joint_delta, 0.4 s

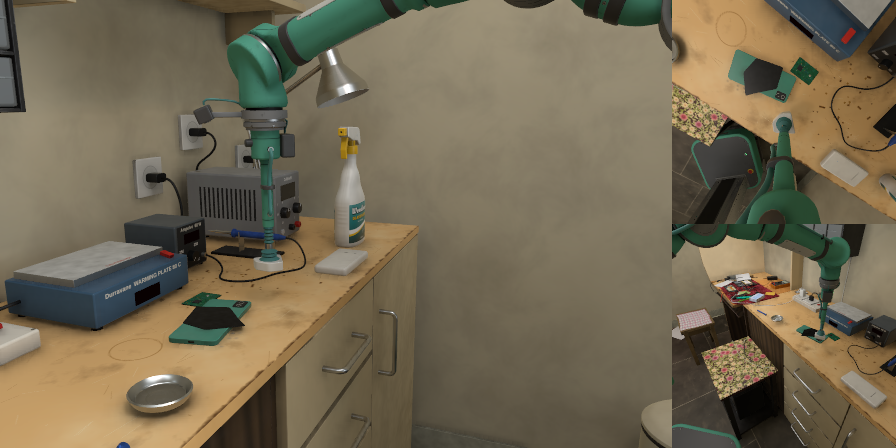R joints 52 55 5 52 -24 82 -75, 506 -565 77, -1 0 -100, 0 -100 0, 0. Torso joints 501. Camera 755 256 326, -40 -89 -22, -91 41 0

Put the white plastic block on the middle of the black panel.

R441581466407482557536500
